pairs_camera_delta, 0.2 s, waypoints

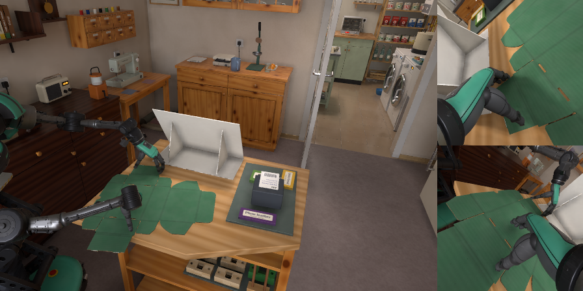R -335 262 1076, -8 81 58, -36 -57 74, 96, tips 15 -13 123, 21 106 124, 4 106 125, -13 107 122, -28 104 102. L -326 108 1342, -18 85 50, -98 -19 -3, 96, tips 15 12 123, 21 -105 125, 4 -107 125, -13 -107 122, -27 -102 104. Base. Camera 791, 3 -87 -49

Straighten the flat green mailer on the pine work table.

R: position x=-1 y=+3 z=+2 rotation rx=+0.8 ry=-0.2 rz=+0.4 grip=-8 thumb thumb_x=+1 thumb_y=+5 thumb_z=+1 index index_x=+0 index_y=+0 index_z=+0 middle middle_x=+0 middle_y=+0 middle_z=+0 ring ring_x=+0 ring_y=+0 ring_z=+0 | L: position x=-18 y=+1 z=+0 rotation rx=-0.3 ry=-1.9 rz=-0.7 thumb thumb_x=+0 thumb_y=+0 thumb_z=+0 index index_x=+0 index_y=-1 index_z=+0 middle middle_x=+0 middle_y=+1 middle_z=+0 ring ring_x=+0 ring_y=+1 ring_z=+0 little little_x=+0 little_y=-2 little_z=-1 | base forward=+0 left=+0 turn_left=+0.0
